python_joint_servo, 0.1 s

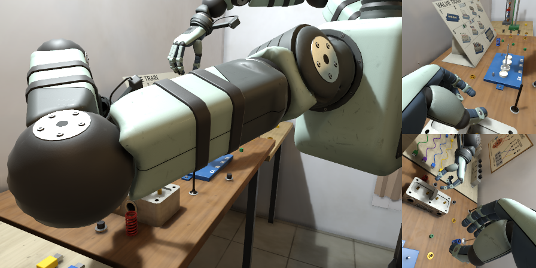R joints 134 8 61 81 22 -47 -72, 471 90 301, 0 1 -100, 0 100 1, 30, tips 13 18 104, 18 61 105, 3 61 105, -10 62 102. L joints 157 106 38 121 63 -24 -61, 376 276 157, -20 -64 -74, -95 30 -1, 12, tips 13 -22 104, 13 -56 105, 5 -37 62, -8 -34 55. Torso joints 714. Base. Camera -157 565 350, 74 -62 -27, -64 -77 3
right.servo_j([2.334, 0.146, 1.066, 1.417, 0.379, -0.825, -1.250])
right.gripper.move(0.030)
right.move_thumb(0.013, 0.018, 0.104)
right.move_index(0.018, 0.061, 0.105)
right.move_middle(0.003, 0.061, 0.105)
right.move_ring(-0.010, 0.062, 0.102)
left.servo_j([2.740, 1.843, 0.661, 2.113, 1.095, -0.418, -1.059])
left.gripper.move(0.012)
left.move_thumb(0.013, -0.022, 0.104)
left.move_index(0.013, -0.056, 0.105)
left.move_middle(0.005, -0.037, 0.062)
left.move_ring(-0.008, -0.034, 0.055)
torso.move(0.714)
base.move(0.000, 0.000, 0.000)

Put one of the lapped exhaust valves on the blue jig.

right.move_ring(-0.010, 0.061, 0.102)
left.servo_j([2.742, 1.840, 0.644, 2.125, 1.077, -0.406, -1.048])
